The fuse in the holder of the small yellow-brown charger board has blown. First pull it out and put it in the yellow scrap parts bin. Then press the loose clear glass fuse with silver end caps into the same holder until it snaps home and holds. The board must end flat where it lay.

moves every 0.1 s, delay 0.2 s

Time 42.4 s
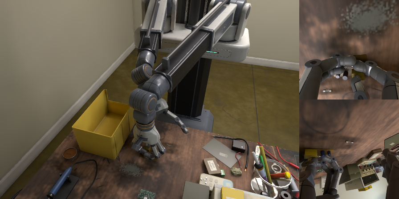C538 R512645379535572440594475525126t500428647i512574647m488574647e495595440 L498657366506600494413508548004t500515629i512503625m488485631e508592390

R501503502t500497499
R501505502t500497499
R500509501
R500512501t500497498
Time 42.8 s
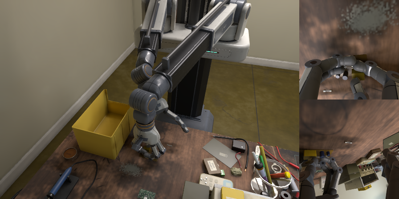C538 R513645380536572440593474525126t500427647i512574647m488574647e495595440 L498657366506600494413508548004t500515629i512503625m488485631e508592390

R500515501t500496498
R500518500t500495498
R500519500t500494498
hold
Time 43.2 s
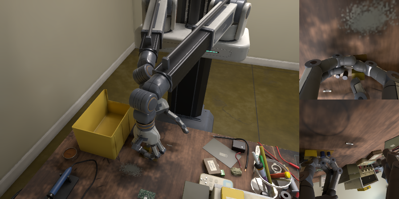C538 R513646380533571438594479526126t500428646i512574647m488574647e497596441 L498657366505600494413508548004t500515629i512503625m488485631e507592390

Rt500493497
Rt500492497
hold
Rt500491496 L501502499
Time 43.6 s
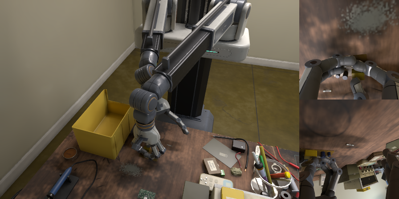C538 R513646380531572437595482526126t500428647i512574647m488574647e498596442 L498657366505600494413508548004t500515629i512503625m488485631e507592390

L501501498501500501500
Rt500490496 L502501498501500502500
Rt500490496 L502500498502500504500
L502499498502500505500
Rt500489495 L502499498502500505500
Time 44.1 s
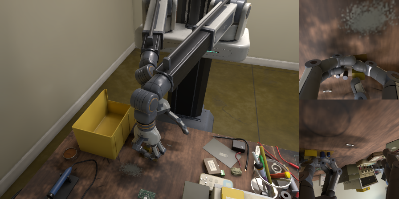C538 R513646380531572437595482526126t500427646i512574647m488574647e498596442 L498657366504600495413506549004t500515629i512503625m488485631e508592390

L501499498502500506500
Rt500488495 L501499498503500507500t500486492i500502500m500516492
Rt500488494 L501499498503500508500
Rt500488494 L501499498503500509500
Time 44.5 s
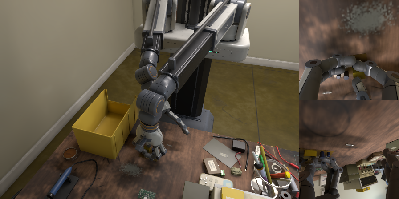C538 R513646380531572437595482526126t500427646i512574647m488574647e498596442 L498657366496600498413497549004t500515630i512503625m488486631e512592388

L502499498503500509500
L502499498503500509500
L501499498503500508500t500485489i500502499
Rt500493496
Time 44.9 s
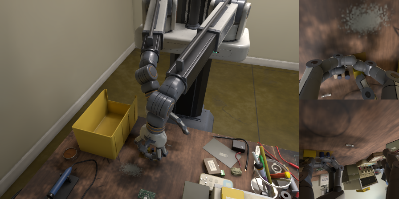C538 R513647380531572438595482526126t500423644i512574647m488574647e498596442 L498656366484599502414485548003t500515631i512504626m488486631e518592386

Rt500493497
Rt500494497 Lt500488491i500499500m500512494
hold
Rt500495498 Lt500487491m500513493
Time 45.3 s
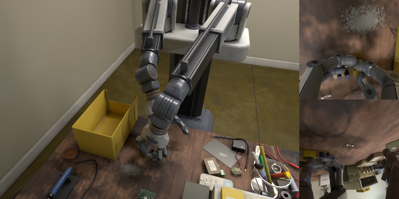C538 R513647380531572438595482526126t500422644i512574647m488574647e498596442 L498656366479598504415479548003t500515631i512504626m488487632e522593385

Li500501500m500514493
Lt500486490
Rt500496498 L501500498500500501500i500502499m500515492
L501500498501500502500
Rt500496498 L501500498501500502500t500485489
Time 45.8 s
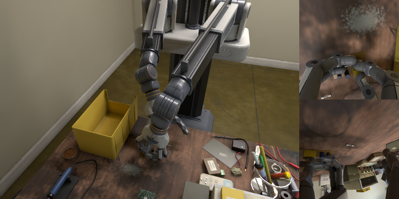C538 R513647380531572438595482526126t500423645i512574647m488574647e498596442 L498656366478598504415479548003t500515631i512504626m488487632e522593385

L501499498501500502500
Rt500497499 L502499498501500502500t500484487i500503498m500516491
L502499498501500502500
Lt500483486
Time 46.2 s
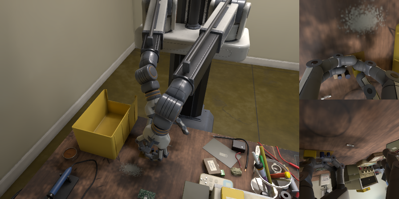C538 R513647380531572437595482526126t500424645i512574647m488574647e498596442 L498656366475597505416476548003t500515631i512504626m488487632e524593384

L502498498500499501500
hold
Rt500497499 L501498498500500501500
hold
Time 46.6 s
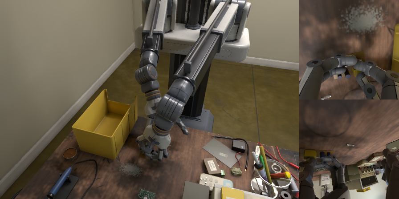C538 R513647380531572437595482526126t500424645i512574647m488574647e498596442 L498656366474596505416474548002t500515632i512505626m488487632e524593385

hold
L502498498501499502500
Rt500498498 L502498497501499503500
L503498497501500504500t500480485i500505498m500518491
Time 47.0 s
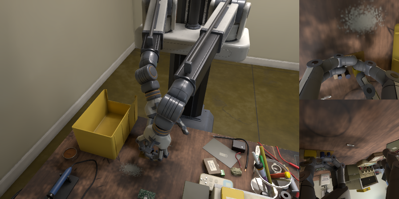C538 R513647380531572437595482526126t500424646i512574647m488574647e498596442 L498656366473596506416474548002t500515632i512505626m488487632e525593384

L503498497501500503500
Rt500498499 L503498497501500503500
L503499497501500502500
Rt500498500
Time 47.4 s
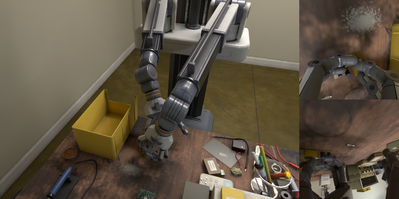C538 R513647380531572437595482526126t500424644i512574647m488574647e498596442 L498655366469595507417470547001t500515632i512506626m488487632e527593384

Rt500501501 L501500498t500488492i500502498m500510495
Rt500506503 L501499498m500507497
Rt500510505
Rt500512506 L500500499t500489493i500504498m500507497
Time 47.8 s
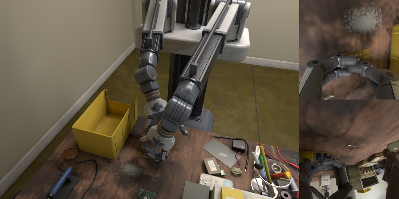C538 R512647380531572438595482526126t500416641i512574647m488574647e497596441 L499655365468594507418468547000t500505626i512504625m488500626e529593383

Rt500513507 Lt500490494i500503499m500506497
R500500499500500500500t500515507 Lt500491494
Rt500516507 Lt500494496i500501500m500504498
Lt500495496i500500501m500503498
R499500500t500500499 L500498501i500501500
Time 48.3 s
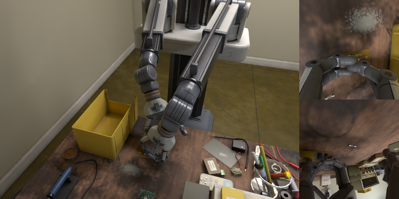C538 R512647380528573437595486526126t500421644i512574647m488574647e498596442 L499655365468594508418468547000t500504627i512503626m488500628e529593383

Rt500498499 Lt500495494i500501499m500504497
Rt500497499 Lt500496496i500500499m500503498
Rt500497499 Lt500498497i500498501m500501499
Rt500497499 Lt500501499i500496502m500499500
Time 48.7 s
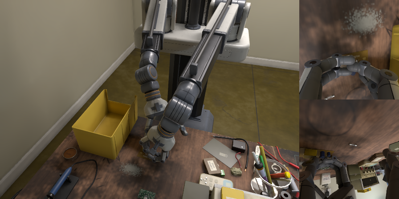C538 R512647379529572437595484526126t500428647i512574647m488574647e498596442 L499655365468594508418468547000t500505627i512502626m488499628e529593383

R500500501t500496498 L501497500t500503500i500494503m500497501
R500498501t500496498 L502493500t500511502i500485504m500489502
R500493501 L502491499500500499500t500518504i500477505m500481503
R501487502t500498499 L501493500499500497500t500518502i500479503m500481502
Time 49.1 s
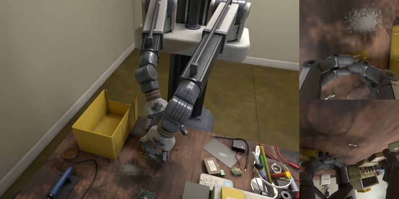C538 R512647379530572437595484526126t500426646i512574647m488574647e498596442 L500654365468594508418468547000t500507627i512499627m488497628e529593383

R502483505t500500501 L501495500498500495500t500511501i500487501
R503482508t500501501 L501495500498500493500t500504499i500495500m500494500
R504479511 L501493499498500491500
R505473515 L501492499498501490500
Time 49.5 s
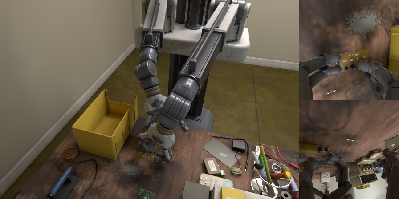C538 R512642381530572438595483526126t500423645i512574647m488574647e498593442 L500652364473596506416473547031t500525630i512477631m488478631e528590383

R507465521 L502493499498501490500t500499500i500501500
R508455526 L502494500498500491500m500501500
R495454523500502500500 L501494500498500492500
R474461513500506500500 L501494500498500493500t500499500i500501500
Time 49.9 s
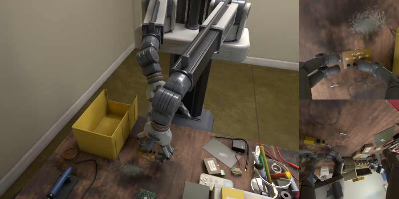C538 R515630387530572438595482526126t500425646i512574647m488574647e499584449 L501650363486599504414486549031t500524629i512477631m488477631e522586383

R454473502500509500500 L501495499498500493500
R443483495500511500500 L501496499498500494500
R438488497500512500500 L501496500499500496500
R437488503500512500500 L501497501499500497500
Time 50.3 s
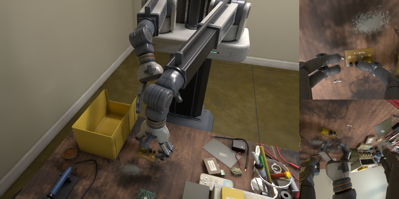C538 R499615391523572435597482515126t500425646i512574647m488574647e491570455 L502648363497600501413497549029t500524629i512478631m488478631e516584384

R437488511499513500500
R438488515500513500500
R439488518500513500500
R439488520500513501500
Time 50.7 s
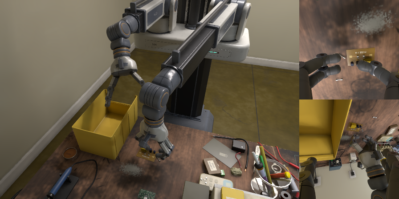C538 R472611394512572432598482498126t500425646i512574647m488574647e476567459 L502647363500600500413500549029t500523629i512478631m488478631e514584385

R440488523500512501500
R442487524500512501500
R443487526500513500500
R443488527500513500500
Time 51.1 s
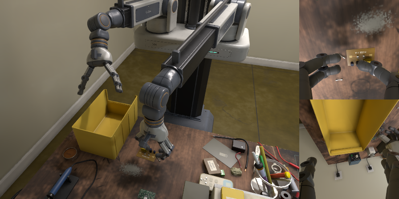C538 R447606403500572431596482481126t500425646i512574647m488574647e462563466 L502647363500600500413500549029t500523629i512478631m488478631e514584385

R447488528500512501500
R452489528500511501500
R460491526500509500500
R467492522500508500500
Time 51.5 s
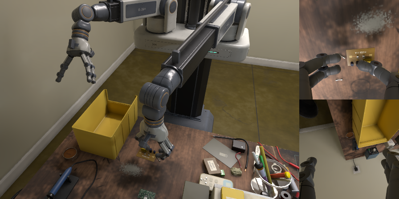C538 R424602415488572432592482465126t500425646i512574647m488574647e450560474 L502647363500600500413500549029t500523629i512478631m488478631e514584385

R476493517500506501500
R483494513500504501500
R490496508
R496498504500501500500
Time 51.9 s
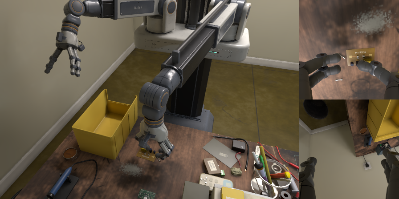C538 R414599422482572433589482457126t500425646i512574647m488574647e444558478 L502647363500600500413500549029t500523629i512478631m488478631e514584385

hold
hold
hold
hold
hold
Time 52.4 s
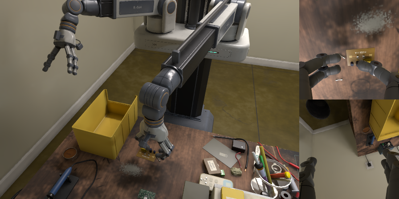C538 R412599423481572433588482456126t500425646i512574647m488574647e443558479 L502647363500600500413500549029t500523629i512478631m488478631e514584385

R501499500 L502497501
L502497502
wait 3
L501499500500495500500t500496500i500505500m500505500
L502500500500489500500
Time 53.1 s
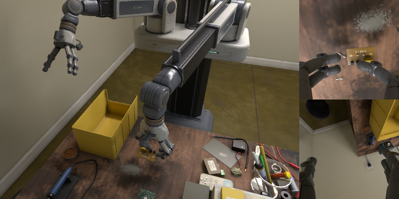C538 R412599423481572433588482456126t500425646i512574647m488574647e443558479 L502647363500600500413500549029t500523629i512478631m488478631e515583385

L504502500500483500500t500496500i500505500m500505500
L504503500500478500500t500497500i500504500m500504500
L505504499500474500500t500497500
L505504499500471500500t500502500i500501500m500501500
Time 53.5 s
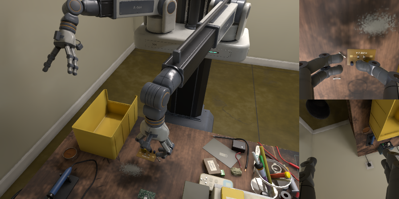C538 R412599423481572433588482456126t500425646i512574647m488574647e443558479 L503648363500600500407500536021t500520629i512482631m488482631e515584385

L505504499500470500500t500499499i500503499m500502499
L505503499500471500500t500498500i500500499m500501500
L505503499500473500500t500498499i500502499m500501499
L504503500500476500500t500498500i500499500m500499500
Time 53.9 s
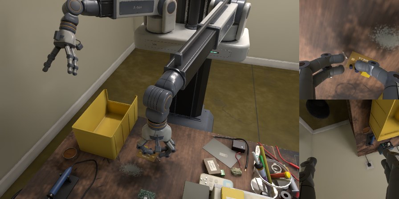C538 R412599423481572433588482456126t500425646i512574647m488574647e443558479 L505650362500600500400500497018t500519629i512485631m488485630e517586384

L503503500500481500500
L503502500500484499500t500500501
L503501500500488499500
L502500501500492500500
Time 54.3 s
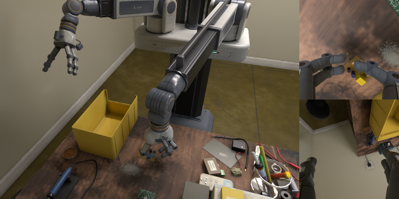C538 R412599423481572433588482456126t500425646i512574647m488574647e443558479 L506652362500600500407500464015t500517629i512485630m488485630e518587384

L501499501500496500500
hold
hold
hold
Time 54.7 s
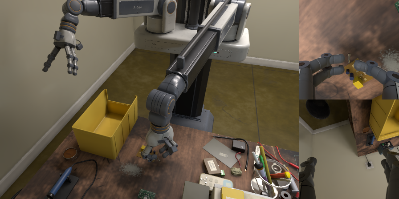C538 R412599423481572433588482456126t500425646i512574647m488574647e443558479 L507652362500600500412501452016t500517630i512485630m488484630e518588384

L501504501499499501500
L501510501
L501511501
L501507501
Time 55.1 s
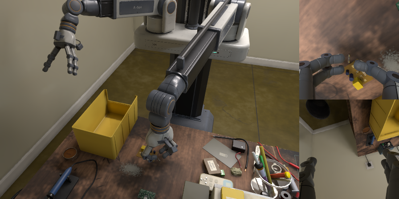C538 R412599423481572433588482456126t500425646i512574647m488574647e443558479 L507654362500600500413500451016t500517630i512485630m488484630e518588384

L501504501
L501503501
L500502500
L500501500
